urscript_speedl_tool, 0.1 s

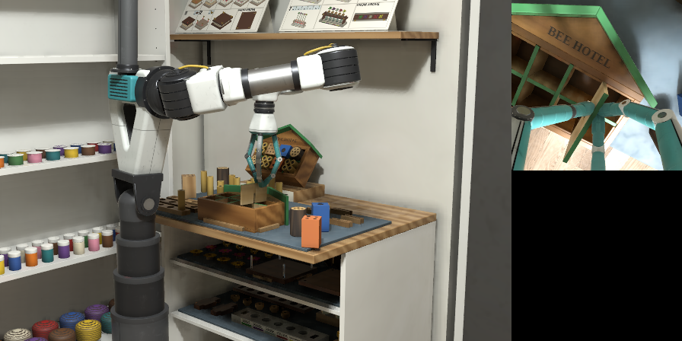R 14 401 2041, -4 100 -4, 72 0 -69, 1, tips 0 -9 198, 4 4 198, -3 4 199. Base. Camera 1370, 0 18 98, 100 0 0

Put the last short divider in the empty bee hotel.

speedl(in_tool([-0.007, -0.002, 0.012, 0.04, 0.06, -0.01]), a=5)
rq_move(204)
set_thumb([0.000, 0.000, 0.000])
set_index([0.000, 0.000, 0.000])
set_middle([0.000, 0.000, 0.000])
set_base([0.000, 0.000, 0.00])
